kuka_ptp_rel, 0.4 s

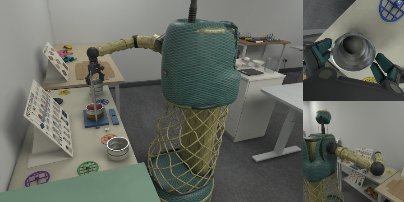R joints 150 99 23 123 80 88 -88, 499 -533 87, -1 1 -100, 89 46 0, 112. Torso joints 632. Base. Camera 812 995 698, -42 -79 -45, -89 45 4

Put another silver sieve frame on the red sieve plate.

PTP_REL {A1 -0.14, A2 -0.08, A3 -0.33, A4 -0.11, A5 -0.18, A6 -0.44, A7 -0.02}
